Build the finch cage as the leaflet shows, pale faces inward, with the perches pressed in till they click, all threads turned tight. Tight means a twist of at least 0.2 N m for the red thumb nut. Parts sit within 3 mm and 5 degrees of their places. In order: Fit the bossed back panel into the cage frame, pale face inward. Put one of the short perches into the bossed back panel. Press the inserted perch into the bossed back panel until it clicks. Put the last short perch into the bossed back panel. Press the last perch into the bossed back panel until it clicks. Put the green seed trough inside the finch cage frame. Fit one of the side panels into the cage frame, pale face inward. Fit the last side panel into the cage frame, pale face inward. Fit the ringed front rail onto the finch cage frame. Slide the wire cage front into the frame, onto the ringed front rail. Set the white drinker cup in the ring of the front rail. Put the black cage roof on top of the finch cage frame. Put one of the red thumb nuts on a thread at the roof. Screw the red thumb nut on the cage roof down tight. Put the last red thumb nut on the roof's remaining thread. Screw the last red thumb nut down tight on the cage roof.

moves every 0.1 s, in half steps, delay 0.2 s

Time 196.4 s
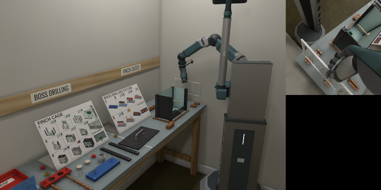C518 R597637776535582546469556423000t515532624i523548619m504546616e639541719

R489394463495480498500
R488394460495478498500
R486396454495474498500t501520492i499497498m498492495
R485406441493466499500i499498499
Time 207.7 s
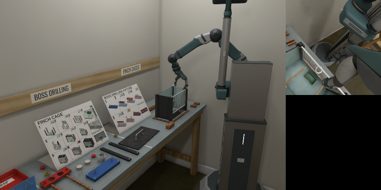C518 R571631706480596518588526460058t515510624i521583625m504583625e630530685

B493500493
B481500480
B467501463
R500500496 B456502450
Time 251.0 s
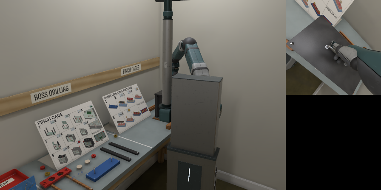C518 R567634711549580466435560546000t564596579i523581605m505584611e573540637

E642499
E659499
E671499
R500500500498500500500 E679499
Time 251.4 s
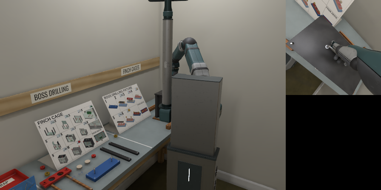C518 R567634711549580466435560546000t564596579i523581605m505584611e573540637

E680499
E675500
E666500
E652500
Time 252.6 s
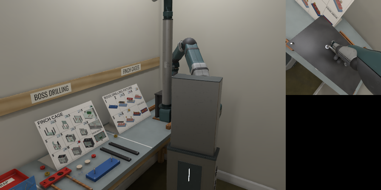C518 R567634711549580465435560546000t564596579i523581605m505584611e573541638

hold
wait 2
R489504507
R478508514
R472504519
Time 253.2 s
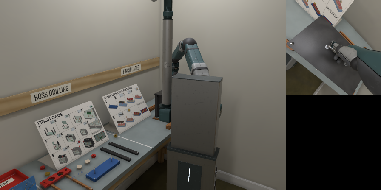C518 R567634711549580465435560546000t564596579i523581605m505584611e573541638

R472494521
R481466512
R490442499
R495430473
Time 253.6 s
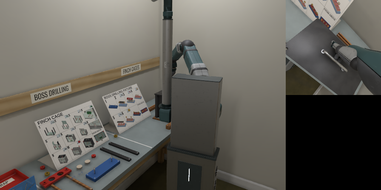C518 R561634715549580465435561546000t564596579i523581605m505584611e570545640

R495436449
R496446441
R495458447
R497478468498500500500
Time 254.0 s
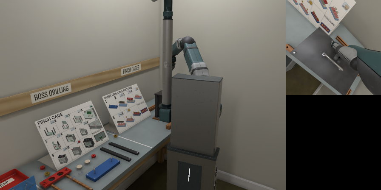C518 R560622710549580465435560546000t564596579i523581605m505584611e571537634

hold
R500500500
hold
hold
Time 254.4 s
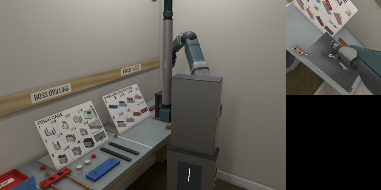C518 R559616702549580465435560546000t564596579i523581605m505584611e571530628

Rt507491507i499502506m500501501
Rt512465524i499510516m500505506
Rt496434539i498519518m500512510
Rt459413538i498520511m499518511
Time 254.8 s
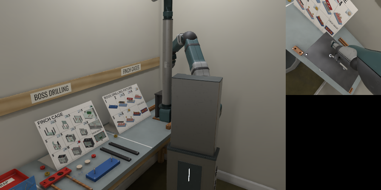C518 R559616703549580465435561545000t566594581i523581607m505584612e571530628

Rt446426521i499512503m499516507
Rt458458506i500504500
Rt481479497i500501500
Rt491491498
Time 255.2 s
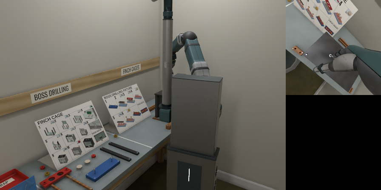C518 R559616703549580465435561545080t540508626i521605624m504603624e571530628

R494500495t493505500i500495501m500493501
R472500477506496501500t495512501i500488501m500487501
R444500454512494503500t497513501i500489500m500488500
R424502436516494506500t499509500i500492499m500489500
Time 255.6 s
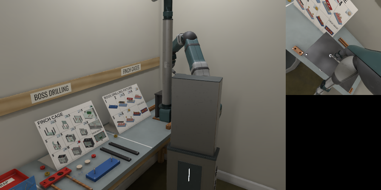C518 R559616702549580465435561545096t518490624i521603625m504605625e571530628

R415508429518492506500i500492499m500488500
R413520429517492508500i500489500m500488500
R413530429517492510500t500502498i500488500m500489500
R417540431515492510500t500508499i500495500m500495500
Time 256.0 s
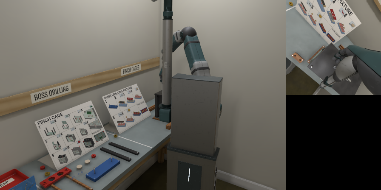C518 R544617691548584476430554548069t515505626i521590625m504588626e567522616

R418546433515492512500t500511500i500496500m500496500
R420554436513494511500t500503500i500496500
R422560436511494513500t501516498i500486498m500493498
R422564436511492513500t500504500i500497500m500498500
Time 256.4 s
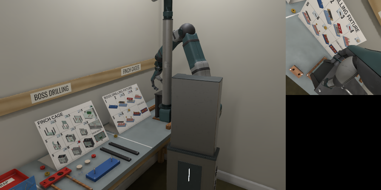C518 R527625677543590489424543549053t515511624i521579625m504579626e563518607

R422564436511492513500t501517498i500492499m500495499
R422562436509492515500t499496501i500507501m500503501
R424562436509492515500
R424562438508492517500
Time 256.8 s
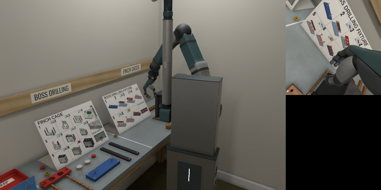C518 R511639665535594499418532548036t516521624i521571625m504574625e556519604

R424564438506492517500
R422564436506492517500m500501500
R424564436506492519500
R424564436504492519500
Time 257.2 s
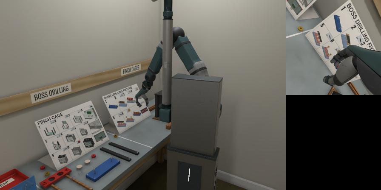C518 R495652652525597506412520544045t515517625i521577626m504577625e546523605

R426564438504492519500
R435554447502492516500
R448542457501494512500
R470524475501496508500
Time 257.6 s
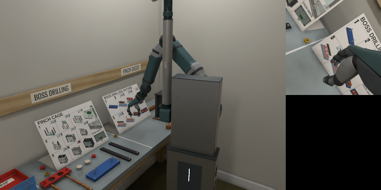C518 R477667639510599511408505539046t515516625i521577626m504577625e530534604

R489510489
hold
hold
B499500500
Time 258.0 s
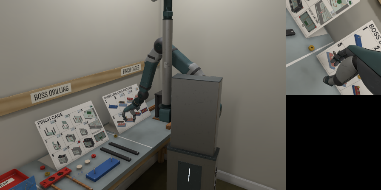C518 R472671634505599512407501536046t515516625i521577626m504577625e527537604

B491500502
B477500504
B462500508
B450500510
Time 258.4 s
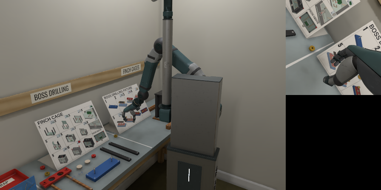C518 R471671633505599511407501536046t515516625i521577626m504577625e526537602

B444499512
B445499512
B450499509
B460500506
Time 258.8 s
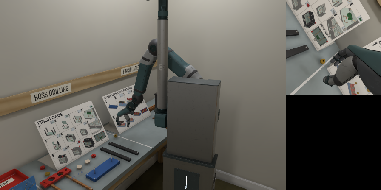C518 R461671613505599512406501534046t515516625i521577626m504577625e516537584

B475500504
B490500502
R501500504 B495500499
B491500496
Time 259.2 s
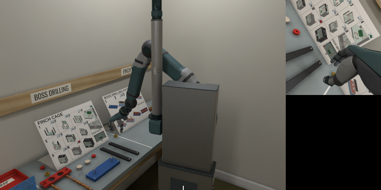C518 R452671594505599512405501532046t515516625i521577626m504577625e509537567

B484500493
B476500490
B470500487
B464501484
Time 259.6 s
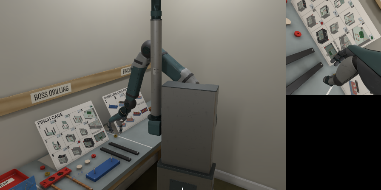C518 R451671592505599512405501532046t515516625i521577626m504577625e507537564

B459501482
B453501481
B448501480
R500500500 B443501477
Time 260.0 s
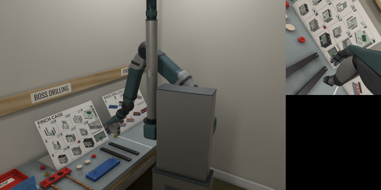C518 R448671584505599511407501537046t515516625i521577626m504577625e503537553

B439501475
B436502474
B433502472
B430502472
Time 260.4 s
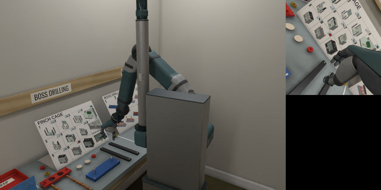C518 R443671569506599511410501543046t515516625i521577626m504577625e495537535

B427502472
B426502471
B425502470
B425502469
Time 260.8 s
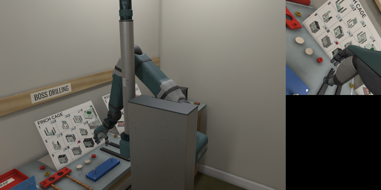C518 R434671552507599511414501550046t515516625i521577626m504577625e484537514

B426502470
B426502470
B427502470
B429502471
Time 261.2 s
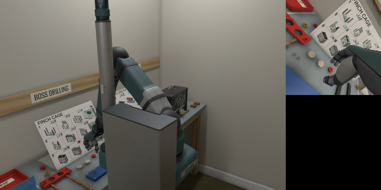C518 R424671535508599510418501558046t515516625i521577626m504577625e469537492

B432502473
B436502474
B439502476
B443502478
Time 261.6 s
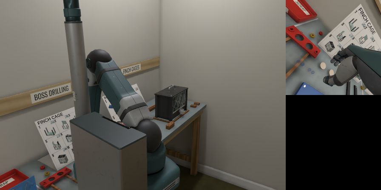C518 R412671519509599509424501565046t515516625i521577626m504577625e454537473

B448501480
B453501482
B458501483
B464501485
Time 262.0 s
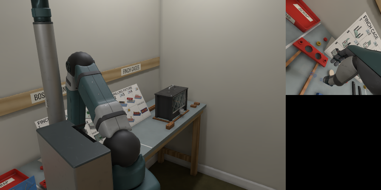C518 R402671508509599509428501570046t515516625i521577626m504577625e440537458

B470501489
B476501492
B483500494
B489500496
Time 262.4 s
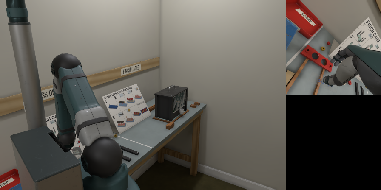C518 R395671501510599508432501573046t515516625i521577626m504577625e431537449

hold
hold
hold
hold
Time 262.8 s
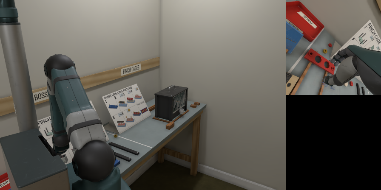C518 R392671498510599508432501574046t515516625i521577626m504577625e427537446

hold
hold
R475510520500498500500 B500500500
R450520538500496500500
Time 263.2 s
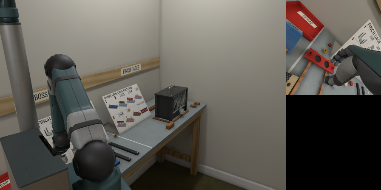C518 R392671498510599508433501574046t515516625i521577626m504577625e428537446

R435528548500496500500
R429528550500496500500
R429526550500494500500
R428526553500494500500
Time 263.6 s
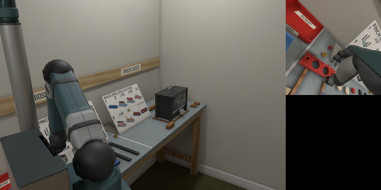C518 R384675505510599508431501572046t515516625i521577626m504577625e424543449

R428528553
R428528553501496502500
R432528551503496501500
R434530552503496501500
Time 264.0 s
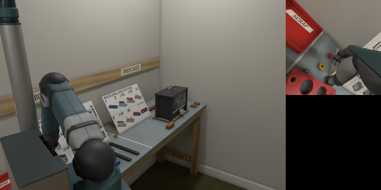C518 R368681516510599507428502570046t515516625i521577626m504577625e417556454

R447530547
R463530539
R482532526
R494534513
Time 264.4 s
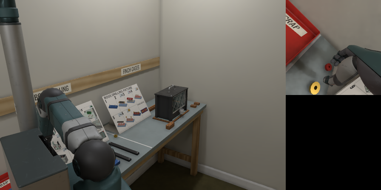C518 R355687527509599508427501568046t515516625i521577626m504577625e412572457

R500522504
R500508500500500500500
hold
hold
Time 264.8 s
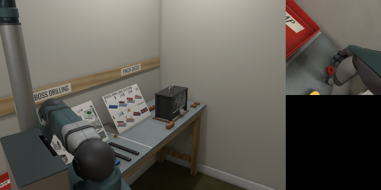C518 R353694531509599508427501568046t515516625i521577626m504577625e411581458

Rt501507500i500494500m500494500
Rt501513500i500488500m500488500
Rt500513500i500487500m500488500
R502500499t500512500i500488500m500488500
Rt500504499i500496499m500498499
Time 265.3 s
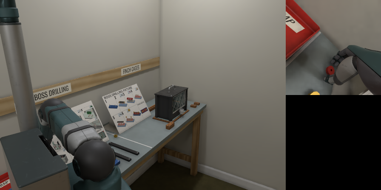C518 R353694531509599508427501568030t515525625i521569626m504569626e411581458

Rt501508497i500495498m500498498
Rt501513495i500493497m500497498
Rt501510497i500494498m500497499
Rt500507498i500495498m500498499
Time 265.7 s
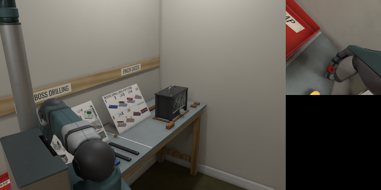C518 R353694531509599508427501568020t515529625i521564625m504565625e411581458

hold
Ri499495499
hold
hold
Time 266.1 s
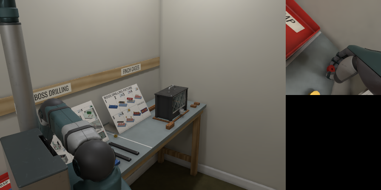C518 R353694531509599508427501568019t515530624i522564625m504565625e411581458

R505476490
R513454478
R528448460
R542454446
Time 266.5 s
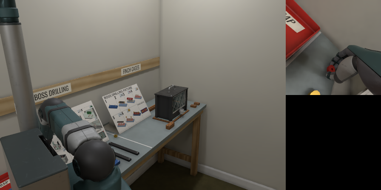C518 R353692530509599508427501568019t515530624i521564625m504565625e411578458

R556454438
R568452436501500497500t501509498i500494498m501497499
R574452436t501510497i500493498
R578452439499502498500t501511497m500496499
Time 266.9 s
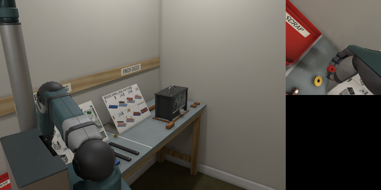C518 R361682520509599509427501568019t515530624i521564625m504565625e414561454

R584454450499506498500i499492498
R591458464499510498500
R599462484497514499500
R605468501497520499500
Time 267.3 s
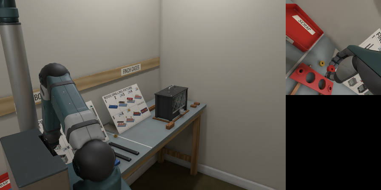C518 R377672507510599510428500569019t515530624i521564625m504565625e422543448

R608470509498522501500
R609470511498524501500
R611470512500524500500
R611472512499522498500
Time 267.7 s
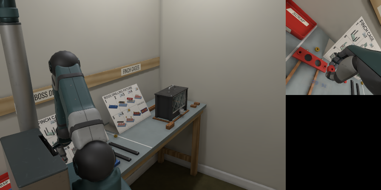C518 R398664505511599508437501578019t515530624i521564625m504564625e433533446

R610472510499522498500
R610470510499524498500
R611470512499524498500
R611470512499524498500
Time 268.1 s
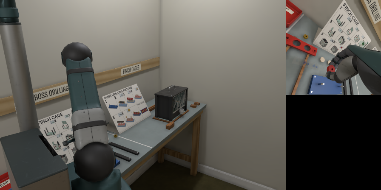C518 R421658507512599505452501587019t515530624i521564625m504564625e445527443

R611470512501524497500
R610470510501524497500
R612470509501524497500
R612470509499524498500
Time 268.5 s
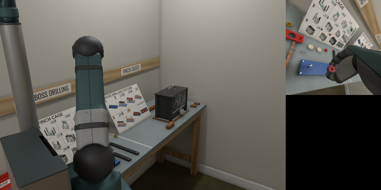C518 R443652509513599503468501595019t515530624i521564625m504564625e456522439

R612470509499524498500
R611470512499524498500
R612470509499524498500
R612470509501522497500
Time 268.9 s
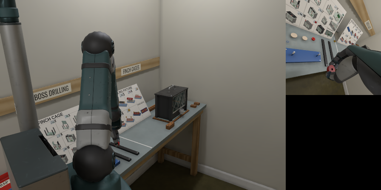C518 R465646511514599501485501599019t515530624i521564625m504564625e464519435

R612470509501522497500
R612470509499524498500
R612470507500524500500
R612470507500522500500
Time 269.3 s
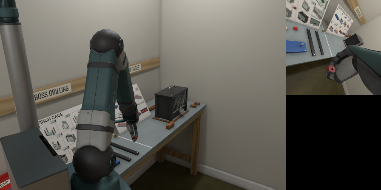C518 R488639513515599499502501600019t515530624i521564625m504564625e472517431

R611472505500522500500
R611472505500522500500
R611470505501522502500
R607470507503522501500
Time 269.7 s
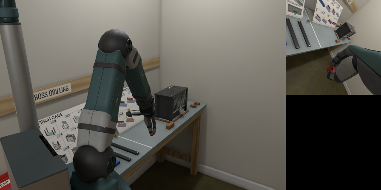C518 R510633515514599496519502598019t515530624i521564625m504564625e478518430

R594474505503518501500
R574482502500514500500
R542490499500508500500t501509498i500493498
R516496498t500507498i500495498m501497499
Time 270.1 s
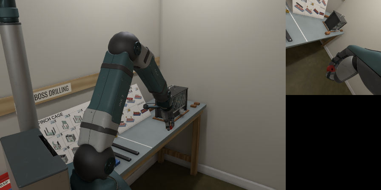C518 R531627516511599495534501594019t515530624i521564625m504564625e485520431

hold
hold
Ri500495499 E498500
E486500
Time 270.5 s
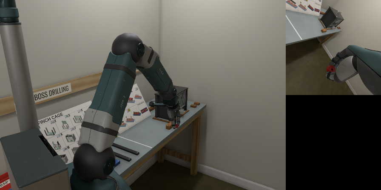C518 R537626517511599494537501593019t515530624i521564625m504564625e487520431

E462500
E431500
E400500
E372500
